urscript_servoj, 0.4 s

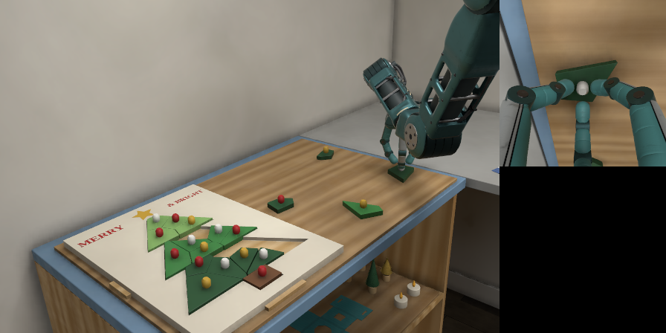R joints 30 23 88 -41 -103 -107, 416 -277 50, 0 0 -100, 43 90 0, 24, tips 0 -21 152, 17 10 152, -17 10 152. Torso joints 682. Base. Camera -279 785 566, 72 -58 -39, -64 -76 -6
servoj([0.5268, 0.4077, 1.5391, -0.7193, -1.8039, -1.8741])
rq_move(214)
set_thumb([0.000, -0.021, 0.152])
set_index([0.017, 0.010, 0.152])
set_middle([-0.017, 0.010, 0.152])
set_torso([0.682])
set_base([0.000, 0.000, 0.0000])

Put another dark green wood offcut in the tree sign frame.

servoj([0.5277, 0.3966, 1.5098, -0.7129, -1.7720, -1.8472])
rq_move(213)
set_thumb([0.000, -0.020, 0.152])
set_middle([-0.018, 0.010, 0.152])
set_base([0.000, 0.000, -0.0002])
